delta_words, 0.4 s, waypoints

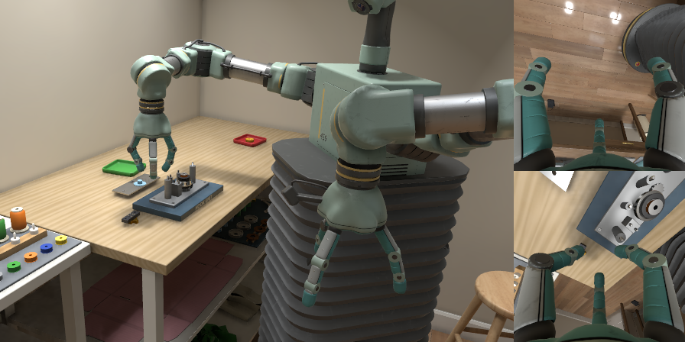R -238 428 1115, 1 100 0, 96 0 -30, 51, tips 0 -34 147, 29 17 147, -29 17 146. L 152 380 595, 0 100 0, -29 0 96, 142, tips 0 82 147, 71 -41 147, -71 -41 147. Base. Camera 555, 2 35 94, 100 -6 0

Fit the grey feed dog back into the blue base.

R left 40 down 70 near 56 cw 3 close 1t500500500i500500500m500500500 L right 1 B500500500
